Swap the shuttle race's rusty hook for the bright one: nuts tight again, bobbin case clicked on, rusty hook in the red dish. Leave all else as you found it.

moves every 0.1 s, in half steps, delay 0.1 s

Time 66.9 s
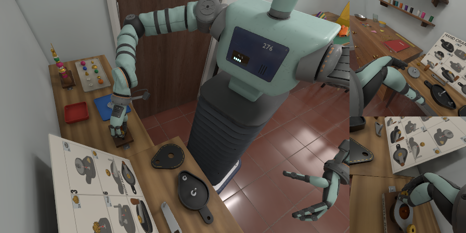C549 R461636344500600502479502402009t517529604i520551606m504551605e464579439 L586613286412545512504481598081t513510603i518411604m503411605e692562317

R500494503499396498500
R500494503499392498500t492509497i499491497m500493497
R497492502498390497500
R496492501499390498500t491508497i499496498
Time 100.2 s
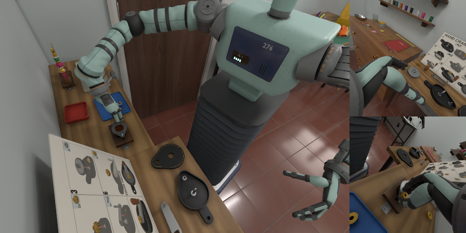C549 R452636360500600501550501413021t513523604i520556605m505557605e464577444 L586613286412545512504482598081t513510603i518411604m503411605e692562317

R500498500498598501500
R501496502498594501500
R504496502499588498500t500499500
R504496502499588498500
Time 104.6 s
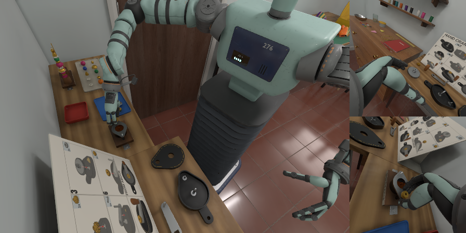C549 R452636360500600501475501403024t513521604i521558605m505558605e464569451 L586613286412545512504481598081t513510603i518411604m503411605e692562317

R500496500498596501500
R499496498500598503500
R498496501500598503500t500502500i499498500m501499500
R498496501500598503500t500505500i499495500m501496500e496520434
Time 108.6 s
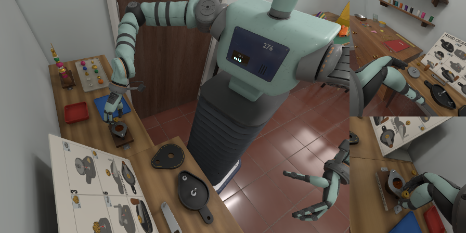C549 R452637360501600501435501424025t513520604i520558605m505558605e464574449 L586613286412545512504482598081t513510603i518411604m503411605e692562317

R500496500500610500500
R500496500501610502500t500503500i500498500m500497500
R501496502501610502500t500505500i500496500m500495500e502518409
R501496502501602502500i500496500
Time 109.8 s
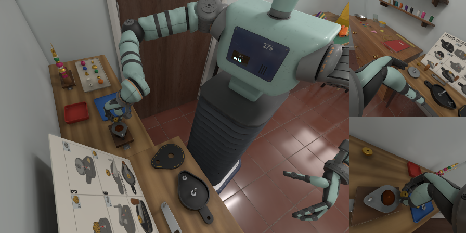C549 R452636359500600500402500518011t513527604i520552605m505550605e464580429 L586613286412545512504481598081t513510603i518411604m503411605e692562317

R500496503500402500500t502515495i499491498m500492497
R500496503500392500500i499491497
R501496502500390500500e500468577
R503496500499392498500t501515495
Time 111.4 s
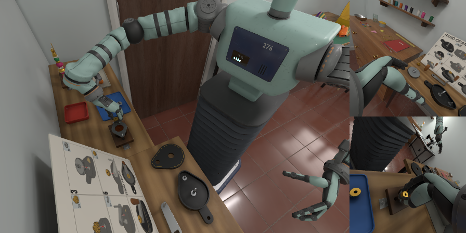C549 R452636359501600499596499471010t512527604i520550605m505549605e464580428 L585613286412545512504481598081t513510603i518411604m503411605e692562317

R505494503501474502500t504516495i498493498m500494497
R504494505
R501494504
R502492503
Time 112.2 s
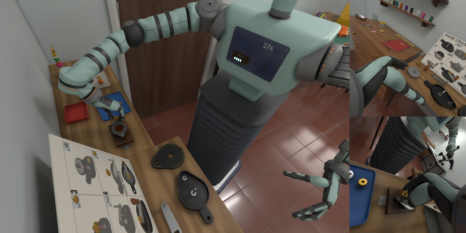C549 R452635359500600500600500491010t515528604i520552606m505549605e465579419 L586613286412545512504481598081t513510603i518411604m503411605e692562317

Rt500515495i499491497
hold
R502496503
hold
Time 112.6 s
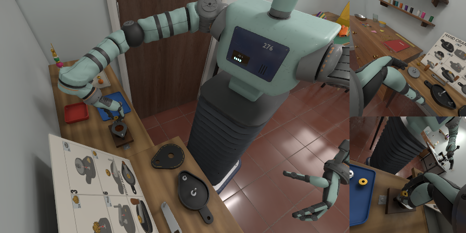C549 R452635359500600500600500491009t514528604i521551605m505549605e465579419 L586613286412545512504481598081t513510603i518411604m503411605e692562317

hold
R500490503
R498484504500504500500t499514495m500495498
R493488513500522500500
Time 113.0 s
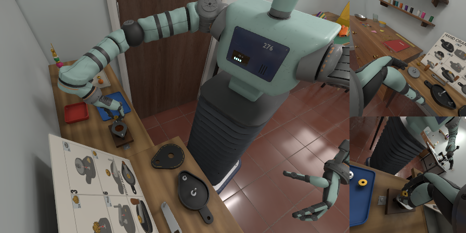C549 R452633360500600500599500490010t514528604i521551605m505549605e465578420 L586613286412545512504481598081t513510603i518411604m503411605e692562317

R484494525500542500500e490492552
R476496540500560500500t501512496i498492497
R469498551500574500500
R460498562500580500500
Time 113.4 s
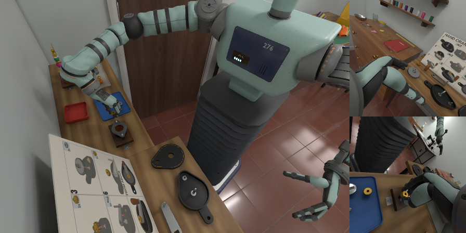C549 R448633366500600500590501456010t512528604i520551605m505550605e463577431 L586613286412545512504481598081t513510603i518411604m503411605e692562317

R454496567500580500500
R454496570497580500500
R454498570497580500500e518466590
R454498570500580500500
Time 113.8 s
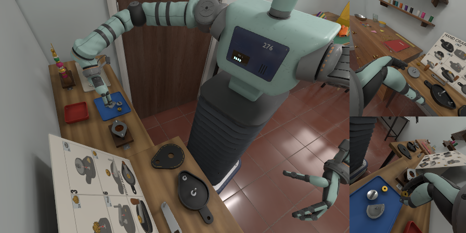C549 R438633380500600500547500412010t512528604i520551605m505550605e465573454 L586613286412545512504481598081t513510603i518411604m503411605e692562317

R456502566500582500500
R467522549500580500500
R478544533500578500500
R490548516500570500500
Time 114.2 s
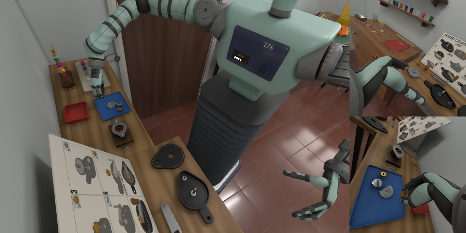C549 R429637393500600501487501401010t512528604i520551605m505550605e470565469 L586613286412545512504482598081t513510603i518411604m503411605e692562317

R500542503498558501500
R503528498498542501500
R503516498498530501500
R501508502
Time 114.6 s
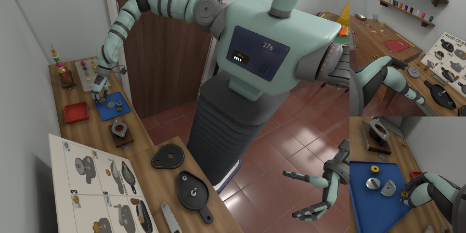C549 R429646394500600500448500415010t512528604i520551605m505550605e470564469 L586613286412545512504481598081t513510603i518411604m503411605e692562317

R501504502t502509497i499494498m500496498
Rt501503499i500498499m500498499
R500496500t500499500i500501500m500501500
R500496500500502500500m500502500
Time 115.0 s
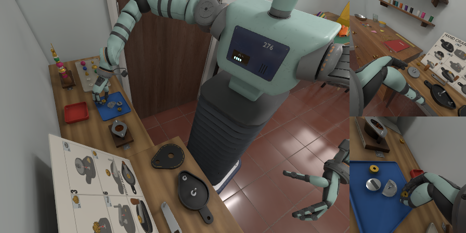C549 R428647394500600500446500416012t512526604i521552605m505550605e470564469 L586613286412545512504481598081t513510603i518411604m503411605e692562317

R501496502t500499500i500502500m500502500
Rt500498500i500503500m500503500
Rt500494500i500506500m500507500
Rt500494500m500507500
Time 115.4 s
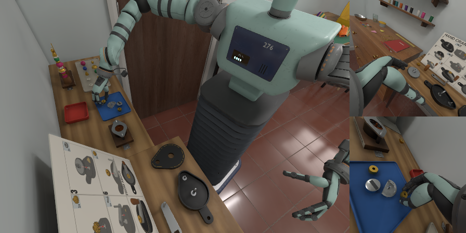C549 R428647394500600500446500416016t512525604i521554605m505553605e470564469 L586613286412545512504481598081t513510603i518411604m503411605e692562317

hold
Rt501499500i500501500m501501500
R501488502t501495500i500505500m501505500
R503478500t501489500i499511500m500510500
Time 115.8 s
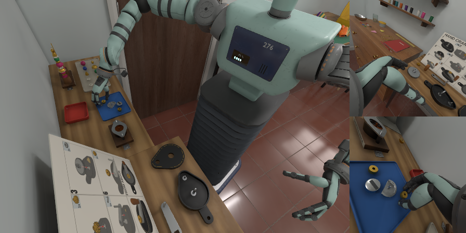C549 R428646394500600500446500416027t513520604i521559605m505559605e470564469 L586613286412545512504481598081t513510603i518411604m503411605e691562317

R505468496500504500500t500484500i499516500m500516500
R510464490500510500500t500484500i500516500m500516500
R522472470502516499500
R537484447502520499500i500505500
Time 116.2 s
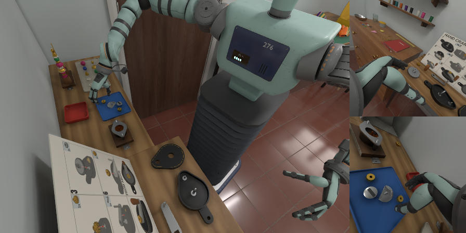C549 R431640391501600500440501420061t513503604i520577606m505577606e470562469 L586613286412545512504481598081t513510603i518411604m503411605e692562317

R548490431500522500500t500497500e484524464
R553494422498522501500
R555496418498522501500
R556496420500522500500
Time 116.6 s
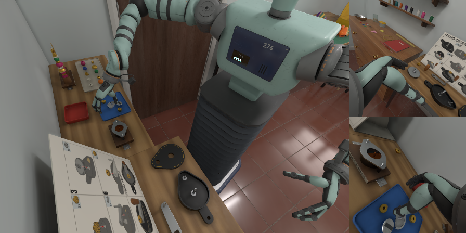C549 R440639376500600500429500430066t513500604i520578606m506579605e467567463 L586613286412545512504481598081t513510603i518411604m503411605e691562317

R555496421500522500500
R553498425500522500500
R544498437500520500500
R535496451500518500500
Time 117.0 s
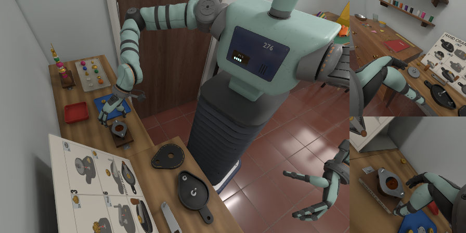C549 R452639359500600500418501443066t513500604i520578606m506579605e464576447 L586613286412545512504481598081t513510603i518411604m503411605e692562317

R525498467500514500500e499512454
R517498479498508501500e499504467
R510500490e500504484
R504502499500502500500
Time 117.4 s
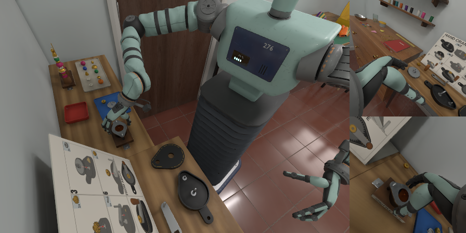C549 R456639351500600500413500450066t513500604i520578606m506579605e464580436 L586613286412545512504481598081t513510603i518411604m503411605e692562317

R500502503
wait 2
Rt500502500i500499500m500499500
Rt500508500i500494500m500493500
Rt500513500i500489500m500488500
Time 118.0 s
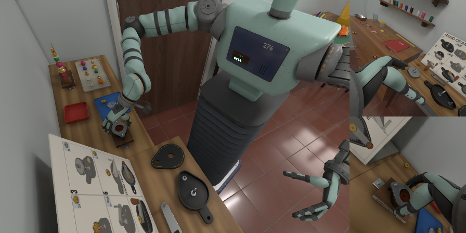C549 R456640351500600500413500451066t513500604i520578606m506579605e464580435 L586613286412545512504481598081t513510603i518411604m503411605e692562317

Ri500489500m500489500
Rt500502500i500501500m500500499
Rt500506500i500501500m500500499
Rt500511500i499499500m500498499
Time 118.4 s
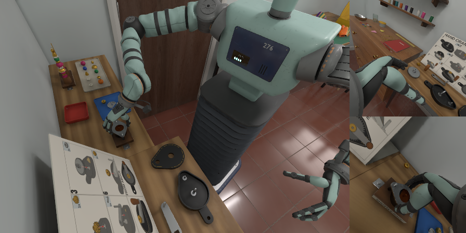C549 R456640351500600500413500451055t513506604i520573606m506573605e464580435 L586613286412545512504481598081t513510603i518411604m503411605e692562317

Rm500496500
Rt501511500i499494500m500493500
Rm500493499
Ri500494500
Rt500511499
R501494502i500495500
R502490503
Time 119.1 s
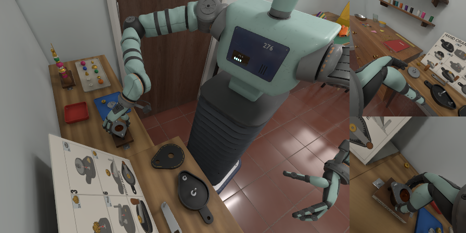C549 R456640351500600500413500451052t513507605i520572606m505573605e464580435 L586613286412545512504481598081t513510603i518411604m503411605e692562317

R501484502
R501480502
R501476502
R500474503500498500500
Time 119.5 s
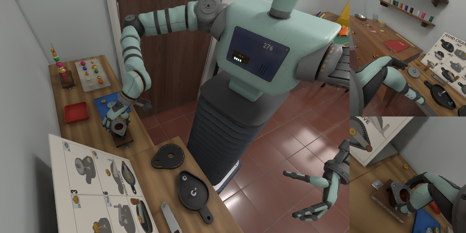C549 R457636351500600500413500451052t513507605i520572606m505573605e464579436 L586613286412545512504481598081t513510603i518411604m503411605e692562317

R490480513500490500500
R477490526500478500500
R463498540500466500500
R451498551499458498500
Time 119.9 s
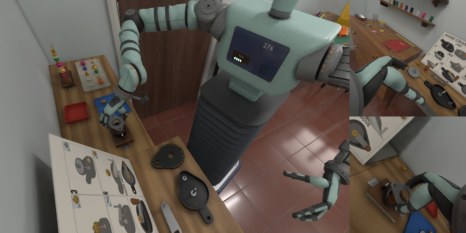C549 R452634356500600501422501438052t513507605i520572606m505573605e463575444 L586613286412545512504481598081t513510603i518411604m503411605e692562317

R442498559499454498500
R439498564500454500500
R447512555500452500500
R458532541500452500500
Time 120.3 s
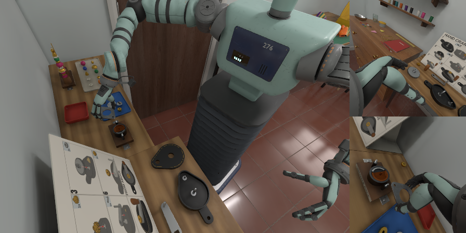C549 R441635368501600501444501417052t513507605i520572606m505573605e465569455 L586613286412545512504482598081t513510603i518411604m503411605e692562317

R476544524498458501500
R492544509498464501500
R500536503500472503500
R503522500500482503500
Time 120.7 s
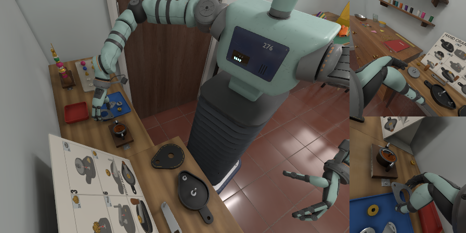C549 R436645372500600500473500404052t513507605i520572606m505573605e466572457 L585613286412545512504481598081t513510603i518411604m503411605e692562317

R503510500500490500500
R501504502500496500500t500509500i499496500m500495500
Rt500504500i500498500m500498500
Rt500499500i500501500m500501500
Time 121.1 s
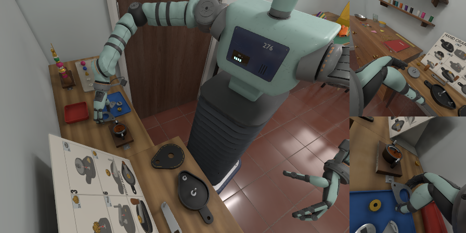C549 R436647372500600500478500402053t513507605i520572606m505573605e466574456 L586613286412545512504481598081t513510603i518411604m503411605e692562317

Rt500499500
Rt500498500i500502500m500502500
Rt500498500i500503500m500502500
Rt500495500i500505500m500505500
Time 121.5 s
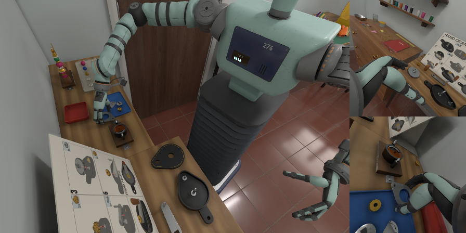C549 R436647372500600500478500402058t513504605i520575606m506575605e466574456 L586613286412545512504481598081t513510603i518411604m503411605e692562317

R501496502i500504500m500504500
hold
R501490502
R501482502
R503476500
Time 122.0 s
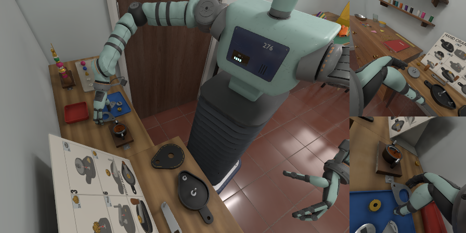C549 R436647372500600500478500402065t513501605i520578606m506579605e466574456 L586613286412545512504481598081t513510603i518411604m503411605e692562317

R503476500
R501484502
R501492502
hold
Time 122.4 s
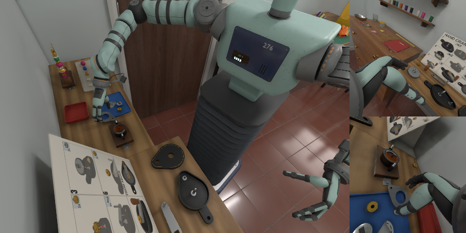C549 R436643372500600500478500403065t513500605i520578606m506579605e466571457 L586613286412545512504481598081t513510603i518411604m503411605e692562317

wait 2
Rt500499500i499501500m500497500
Rt500496500i497505500m499485495
Rt500492499i494508499m499465480
Rt500491499i494509498m499463465
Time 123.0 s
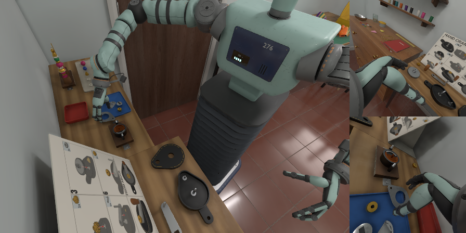C549 R436643372500600500478500403065t513498605i519582606m505569603e466571457 L586613286412545512504481598081t513510603i518411604m503411605e692562317

Rt500493499i495506498m500474464
Rt500496499i498503499m500490479
Ri498501500
Rm500500495
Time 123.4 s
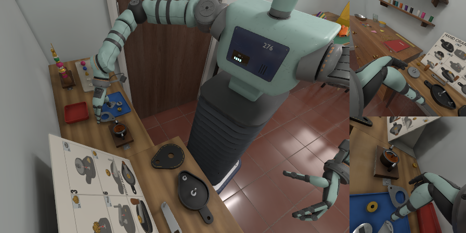C549 R436643372500600500478500403060t513490603i513589604m505537567e466571457 L586613286412545512504481598081t513510603i518411604m503411605e692562317

hold
Rt500505501i500498500
R504488499500512500500t500510499i500494501
R509480493500528500500t500513494i500490495
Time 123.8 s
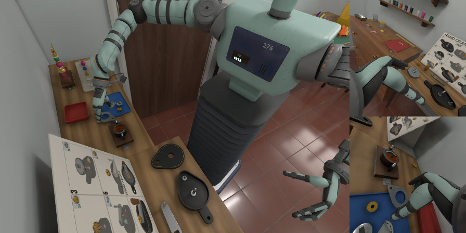C549 R436642371500600500474500403054t513494604i512584605m505537562e466571457 L586613286412545512504481598081t513510603i518411604m503411605e692562317

R523482481502542499500t500514488i500490491
R539488466502554499500t500511488i500492489
R553492450500560500500t501511492i501492489
R559494440498560501500t501511496i501490493e492536442
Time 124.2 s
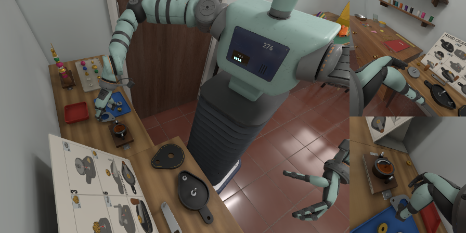C549 R444640364501600501441501420031t513510592i513571595m505537562e465572453 L586613286412545512504481598081t513510603i518411604m503411605e692562317

R556496442498556501500t501510498i501490496e494536431
R549496453498548501500t501511499i501491499e498534433
R538496467500536500500t501509500i501489500e501526443
R527498479500524500500t501505500i501495500e502516460
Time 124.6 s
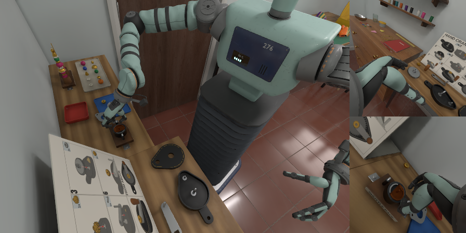C549 R454639354500600500418500443015t514521590i514561592m505537562e464578442 L586613286412545512504481598081t513510603i518411604m503411605e692562317

R514502492500512500500t501503500i501495500
R504506499500504500500t499495499i500498499
R501508502t499495500i500499500
R500508503t500501500i500496500
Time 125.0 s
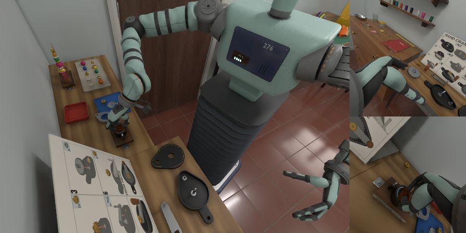C549 R456641352500600500413500451010t514523590i515555591m505537562e464581436 L586613286412545512504481598081t513510603i518411604m503411605e692562317

Rt500503500i500495500
Rt501504500
R501498502t500504500i500495500
Ri500495500
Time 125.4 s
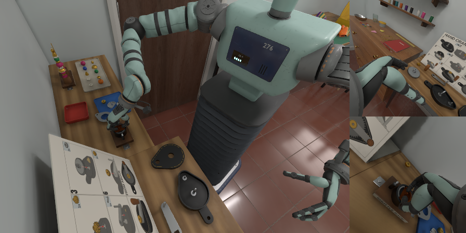C549 R456642352500600500413500450006t515525591i515550592m505537562e464581436 L586613286412545512504481598081t513510603i518411604m503411605e692562317

Rt500503500i501495500
Rt500503500i501495500
Rt500503500i501495500
Rt500504500i500500499
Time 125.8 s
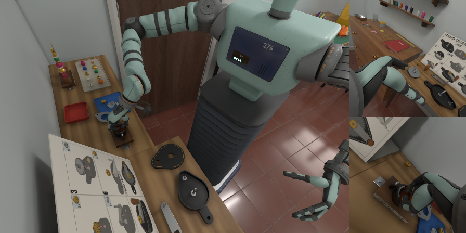C549 R456642352500600500413500450000t515529591i516546593m505537562e464581436 L586613286412545512504481598081t513510603i518411604m503411605e692562317

Rt500504500
Rt500504500
Rt500505500
Rt500501499i500498499
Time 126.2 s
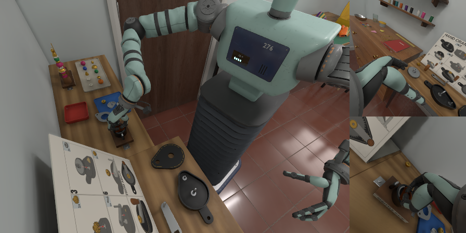C549 R456642352500600500413500450000t515532591i516547592m505537562e464581436 L586613286412545512504481598081t513510603i518411604m503411605e692562317

Ri500497499m500500498
Rt500501498i500496498m500500497
Ri501496499
R501494502m500500497
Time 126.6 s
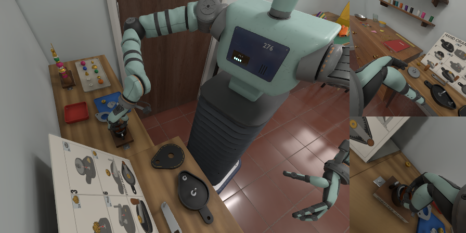C549 R456642352500600500413500450000t514532590i516546591m505537560e464581436 L586613286412545512504481598081t513510603i518411604m503411605e692562317

R501492502
R501488502
R501486502
R501482502
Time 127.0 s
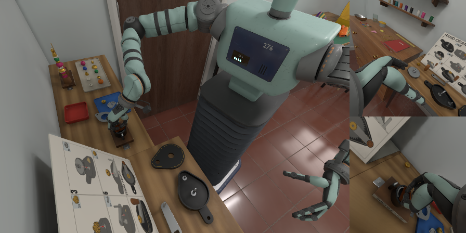C549 R456640352500600500413500450000t514532590i516546592m505537558e464581436 L586613286412545512504481598081t513510603i518411604m503411605e692562317

R500478503
R492470506500496500500
R483464511500490500500
R462472523500482500500
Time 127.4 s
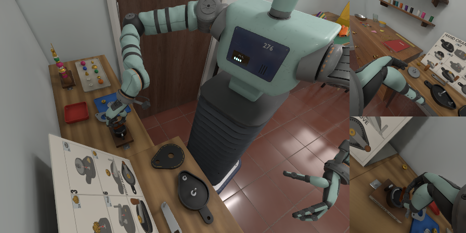C549 R455635352500600500414500448000t514532590i516545592m505537558e464578437 L586613286412545512504481598081t513510603i518411604m503411605e692562317

R439482536500478500500
R421492545500478500500
R407496551500478500500
R403496552498476501500
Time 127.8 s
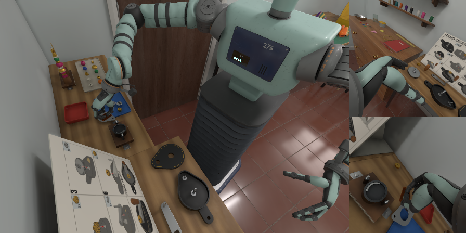C549 R441633360501600501424501435000t514532590i516545592m505537558e463573446 L586613286412545512504481598081t513510603i518411604m503411605e692562317

R404498553498476501500t501503499i500497498m500500499
R404498553500476500500
R403496552500476500500i500496498m500500498
R409498549500476503500t501504499
